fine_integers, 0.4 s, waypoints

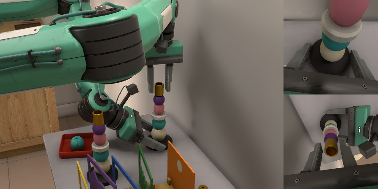R 640 -64 176, -1 -1 -100, -99 11 1, 34. L 637 -63 15, 81 -15 -57, -18 -98 0, 76. Camera 344 -905 590, 25 86 -44, 96 -29 -2
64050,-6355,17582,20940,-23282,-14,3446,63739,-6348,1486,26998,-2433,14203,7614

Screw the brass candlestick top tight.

64126,-6370,17542,29525,-10563,-63,3446,63721,-6347,1489,27031,-2425,14162,6634
